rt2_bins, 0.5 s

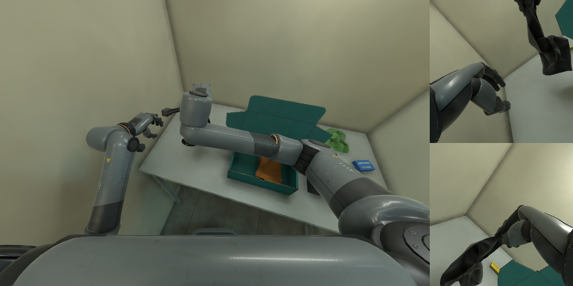R 573 57 317, 42 -2 -91, 91 -4 42, 0, tips 12 46 123, 24 48 124, 6 55 128, -12 43 118. L 535 255 209, 37 -12 -92, -88 26 -39, 36, tips 16 -21 124, 26 -73 125, 6 -73 124, -15 -73 121. Base. Head 0 54. Camera 123 0 684, 58 0 -81, 0 -100 0

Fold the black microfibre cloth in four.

0 127 128 130 128 128 128 255 128 128 128 128 128 128 128 128 128 128 128 128 128 129 127 128 128 128 160 128 128 128 128 128 128 128 128 128 128 128 128 128 128 128 128 128
